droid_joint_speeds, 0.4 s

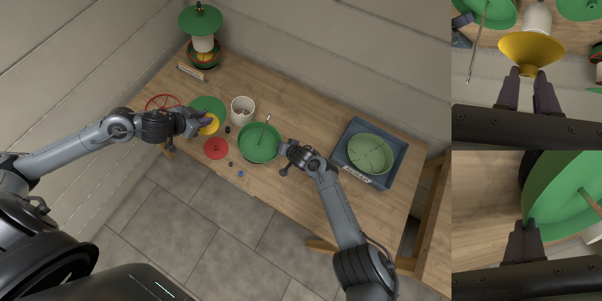R joints 46 7 -69 43 -28 -15 73, 634 14 72, 43 44 -79, -40 88 27, 4. L joints -13 54 -6 129 -32 -41 69, 470 279 296, 74 -19 -64, 26 97 0, 23. Torso joints 537. Base. Camera 207 30 904, 31 20 -93, 54 -84 0

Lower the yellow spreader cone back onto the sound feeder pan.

[-0.01, -0.08, -0.02, -0.18, 0.05, 0.09, -0.06, 0.99, 0.00, 0.00, 0.00, 0.00, 0.00, 0.00, 0.00, 0.99, 0.000, 0.000, 0.000, 0.000]
